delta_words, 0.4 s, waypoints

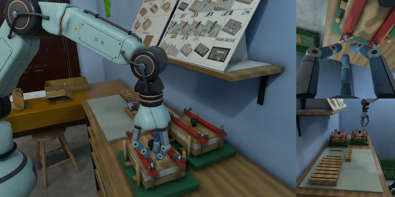R 2 345 495, 1 100 0, 98 -1 21, 19, tips 0 -17 146, 15 9 147, -15 9 146. Base. Camera 513, -1 35 94, 100 4 0

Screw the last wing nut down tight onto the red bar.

R down 13 near 1 ccw 21 tipleft 1 open 1t500500500i500500500m500500500 B500500500
